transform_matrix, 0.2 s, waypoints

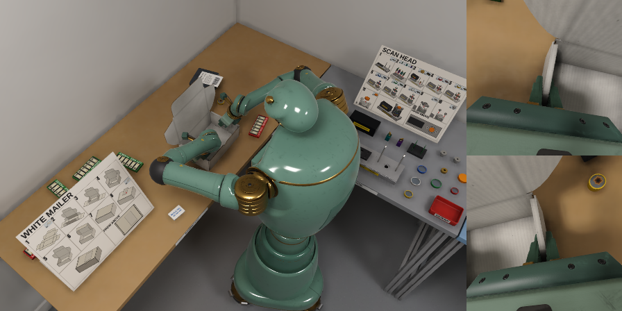R 504 -157 900, 51 5 -86, 9 -100 0, 9. L 486 73 900, 51 4 -86, 8 -100 0, 9. Base. Camera -291 766 2301, 37 -46 -81, -78 -62 0
right matrix: 0.856 0.089 0.509 0.504 0.076 -0.996 0.046 -0.157 0.511 0.000 -0.859 0.900; gripper: 0.009
left matrix: 0.855 0.084 0.512 0.486 0.072 -0.996 0.044 0.073 0.514 -0.001 -0.858 0.900; gripper: 0.009
base: 0.000 0.000 0.000

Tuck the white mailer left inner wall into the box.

right matrix: 0.856 0.091 0.508 0.505 0.079 -0.996 0.045 -0.158 0.510 0.002 -0.860 0.896; gripper: 0.000
left matrix: 0.862 0.080 0.501 0.487 0.074 -0.997 0.031 0.071 0.502 0.011 -0.865 0.889; gripper: 0.007
